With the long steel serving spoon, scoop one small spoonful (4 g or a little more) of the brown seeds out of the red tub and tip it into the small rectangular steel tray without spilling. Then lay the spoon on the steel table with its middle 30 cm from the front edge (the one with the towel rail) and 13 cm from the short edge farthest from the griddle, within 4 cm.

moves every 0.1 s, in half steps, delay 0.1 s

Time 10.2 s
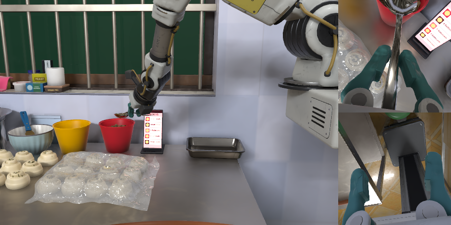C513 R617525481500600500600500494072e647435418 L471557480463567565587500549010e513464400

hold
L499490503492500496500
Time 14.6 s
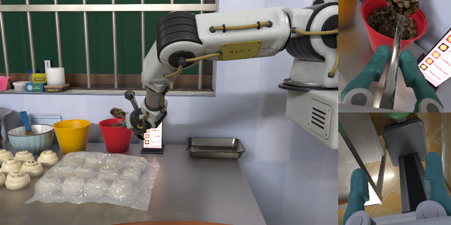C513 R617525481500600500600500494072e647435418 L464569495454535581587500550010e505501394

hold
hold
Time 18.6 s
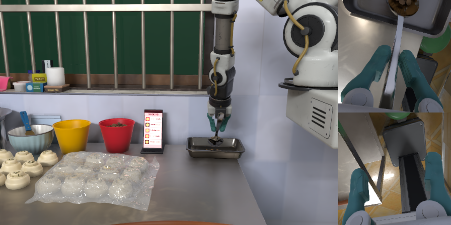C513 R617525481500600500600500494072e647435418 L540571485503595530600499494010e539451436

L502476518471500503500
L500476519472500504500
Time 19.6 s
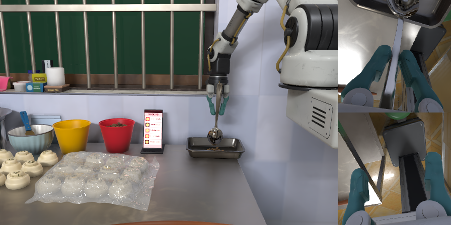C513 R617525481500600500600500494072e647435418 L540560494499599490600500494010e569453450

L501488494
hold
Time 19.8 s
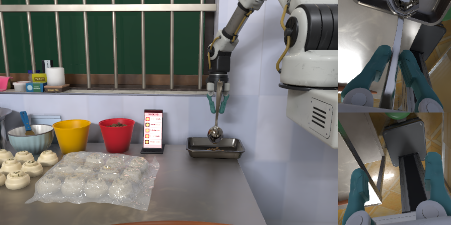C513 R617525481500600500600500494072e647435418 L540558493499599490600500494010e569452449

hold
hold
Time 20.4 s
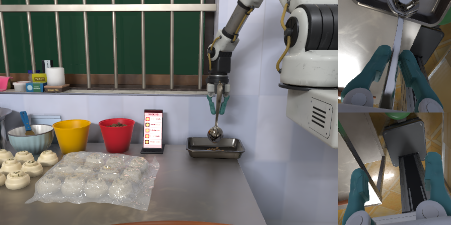C513 R617525481500600500600500494072e647435418 L540560490500600500600500495010e568450447

L498510456531498499500
L498512468528498499500
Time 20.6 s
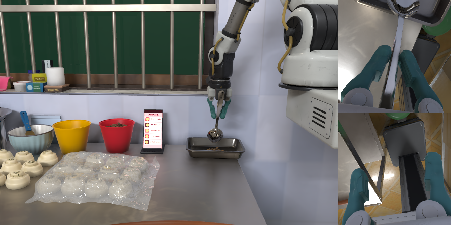C513 R617524480500600500600500494072e647435418 L540561483501599516600500497010e561444439

L499516469526498500500
L499516465524498501500
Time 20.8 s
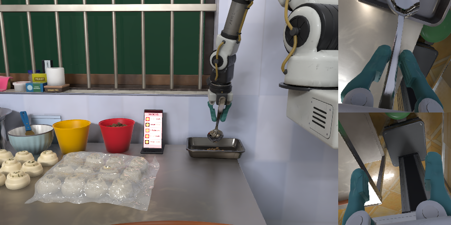C513 R617525481500600500600500494072e647435418 L539564480500597525600500498010e553443435

L497516463526496500500
L498516468528496499500e367542417
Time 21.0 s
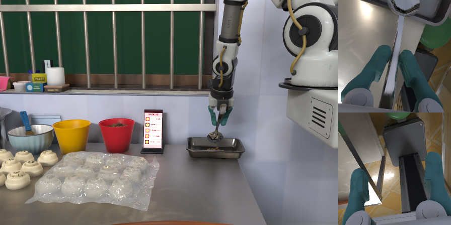C513 R617525481500600500600500494072e647435418 L539565478500595531600501498010e547443432

L498516475529498497500
L502516477529498497500
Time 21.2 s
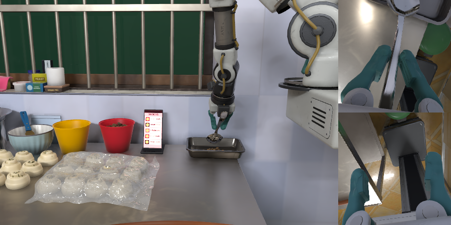C513 R617524481500600500600500494072e647435418 L539567474499591540600501500010e533447423

L500524471535496499500
L499542458548494500500e394650357
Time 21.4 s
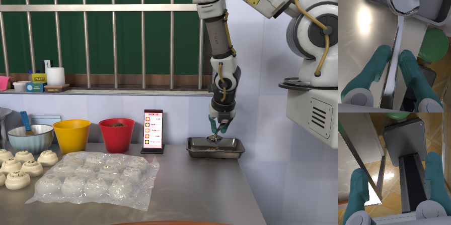C513 R617525481500600500600500494072e647435418 L538569472499587550600501501010e522454414

L499548451555490500500e424684325
L499538451549486501500e472656341
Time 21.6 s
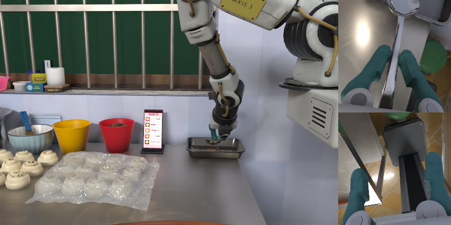C513 R617525481500600500600500494072e647435418 L537576466496573568600501505010e507478391

L496530447534482501500e505602387
L495524441520478501500e511548433
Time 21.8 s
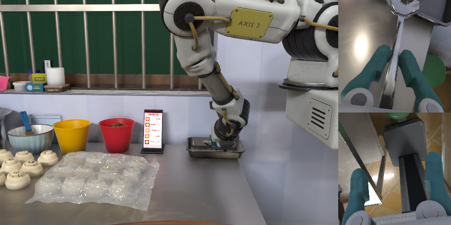C513 R616524480500600500600500494072e647435418 L537578462492565576600501510010e507485383

L489518436513478501500e512518461
L483516434508480502500e508500476
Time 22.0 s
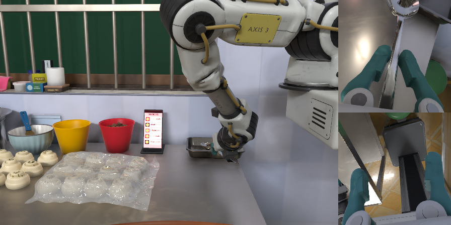C513 R617525481500600500600500494072e647435418 L536581454484559579598500520010e509492374

L477518436506482501500e503494493
L475520440506486501500e497492507
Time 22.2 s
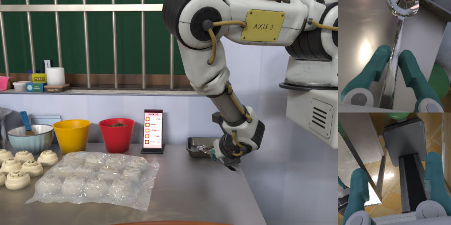C513 R617525481500600500600500494072e647435418 L533583447478557579596500527010e510491372

L474526445506492501500e493498519
L473536448506496501500e488508529
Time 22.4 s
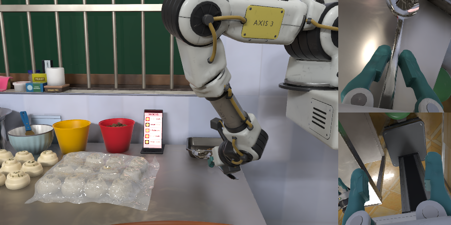C513 R617524481500600500600500494072e647435418 L531584442475555580596500530010e510491373

L475542454506496501500e486520533
L480542465504498502500e491530523
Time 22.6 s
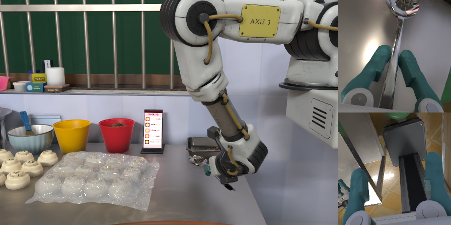C513 R617524481500600500600500494072e647435418 L527590436474553581595499531010e508493377

L485536477e495530511
L494526487500498500500e501526502
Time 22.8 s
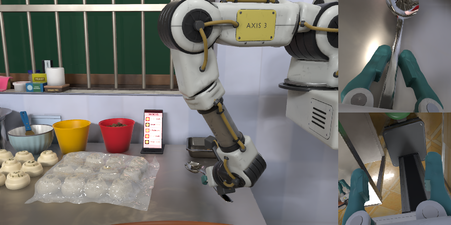C513 R617525481500600500600500494072e647435418 L525594433473552581595500531010e507496378

L501518497e500518500
L502514499500500500500e501518504
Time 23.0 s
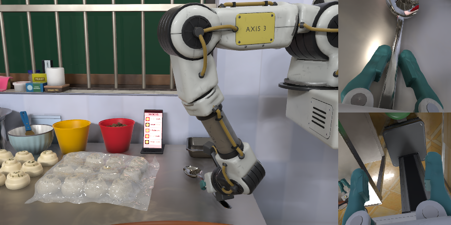C513 R617524481500600500600500494072e647435418 L525596433473552581595499532010e507498378

L502510499e501514504
L502508499e499508503
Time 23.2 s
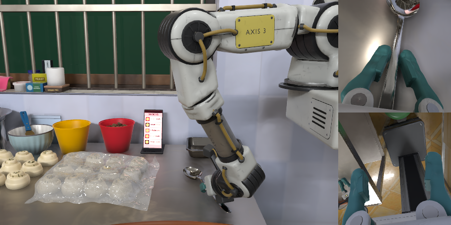C513 R617524481500600500600500494072e647435418 L525597433473551581595500532010e507499378

Le500504500
L502500499
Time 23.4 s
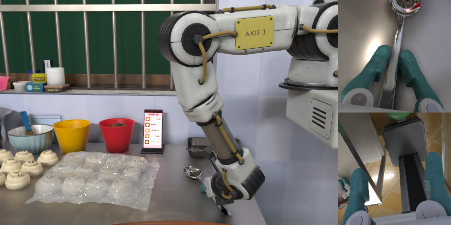C513 R617525481500600500600500494072e647435418 L525598433473552581595499532010e507501379

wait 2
L500500500500500500531
hold
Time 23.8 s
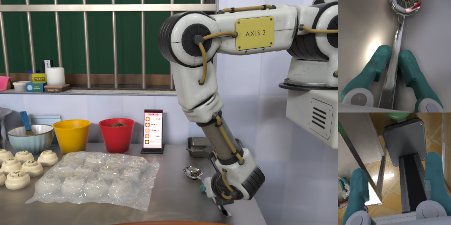C513 R617525481500600500600500494072e647435418 L525598433473552581595500532010e507501379

L502498499
hold
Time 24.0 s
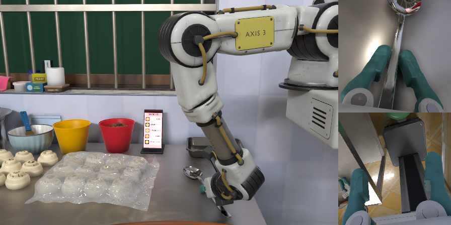C513 R617525481500600500600500494072e647435418 L525598433473552581595499532027e507501379

hold
hold
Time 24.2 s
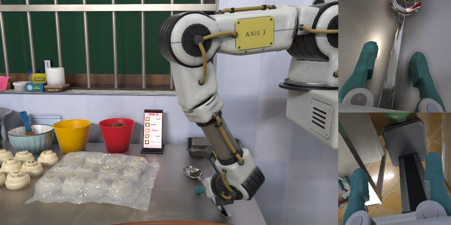C513 R617525481500600500600500494072e647435418 L525598433473552581595499532041e507501379

L502492499
L502480499
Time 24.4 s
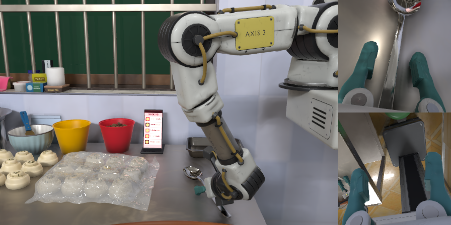C513 R617525481500600500600500494072e647435418 L525598433473552581595499532041e507501379

L503464501
L501448502
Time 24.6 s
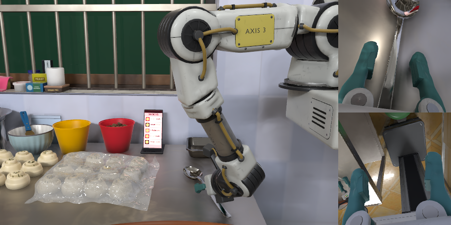C513 R617525481500600500600500494072e647435418 L525594432473552581595499532041e507497379

L494436502
L479426502
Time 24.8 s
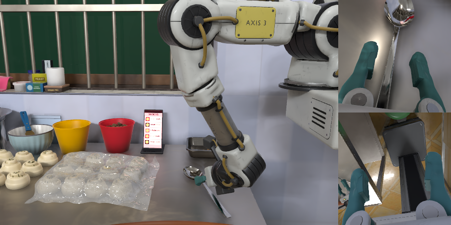C513 R617525481500600500600500494072e647435418 L525590433473552581595499532041e507494379

L471422503
L469432501
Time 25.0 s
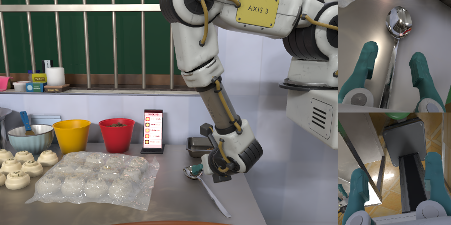C513 R617525481500600500600500494072e647435418 L521579433473552581595499532041e509479380

L477452501
L487476502
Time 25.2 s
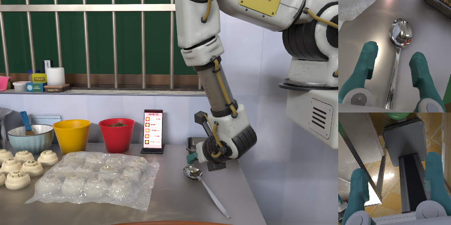C513 R617525481500600500600500494072e647435418 L518574433473552581595499532041e511472381

hold
hold
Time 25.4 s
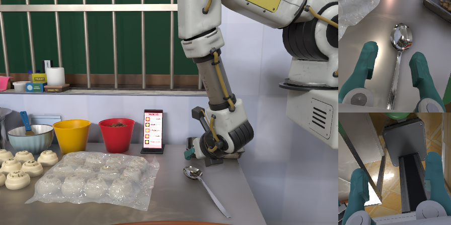C513 R617525481500600500600500494072e647435418 L518573433473552581595499532041e512471381

L502498499
hold
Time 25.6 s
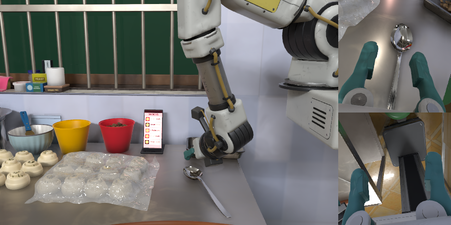C513 R617525481500600500600500494072e647435418 L518573433473552581595499532041e512471381

hold
hold
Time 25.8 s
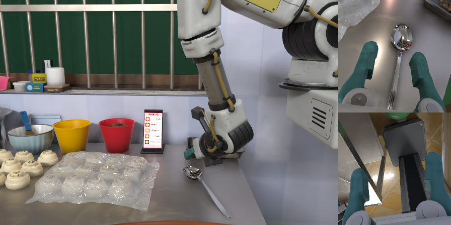C513 R617525481500600500600500494072e647435418 L518573433473552581595499532041e512471381

hold
hold
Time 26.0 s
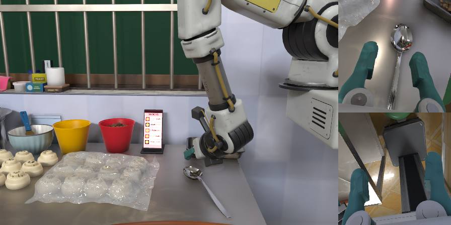C513 R617525481500600500600500494072e647435418 L518573433473552581595499532041e512471381

hold
hold
